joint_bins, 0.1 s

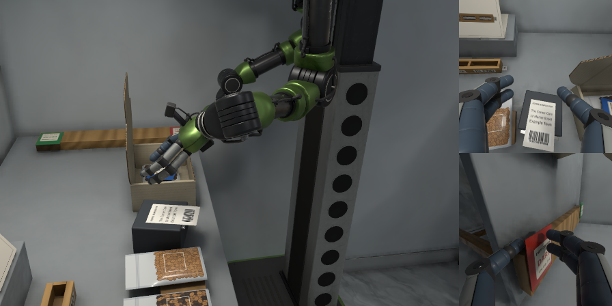R joints 0 -42 107 -1 -50 3, 295 -227 838, 82 -4 -57, 57 -3 82, 32, tips 0 -25 145, 12 24 146, -12 24 146. L joints 44 -16 117 62 -106 32, 435 315 1019, 75 -13 -64, -17 -98 0, 65, tips 0 41 145, 12 -41 147, -12 -41 147. Torso joints 765. Base. Camera 465 1151 1463, -20 -87 -45, -98 21 3

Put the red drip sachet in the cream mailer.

128 128 128 128 128 128 57 128 131 128 128 126 128 128 126 128 128 128 128 128 128 128 132 128 128 128 128 128 128 128 128 128 128 128 128 128
